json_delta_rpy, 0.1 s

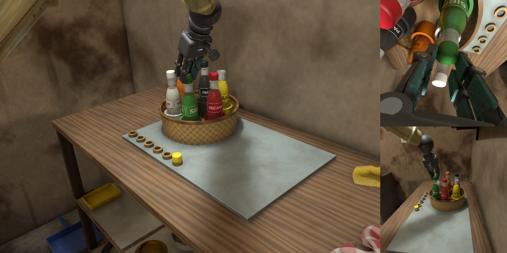R 864 12 249, 10 49 -86, -98 19 -1, 28. Camera 141 -732 581, 62 64 -45, 69 -72 -6

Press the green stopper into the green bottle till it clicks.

{"arm": {"position": {"x": -0.2, "y": 0.0, "z": 2.0}, "grip": 0.00}}
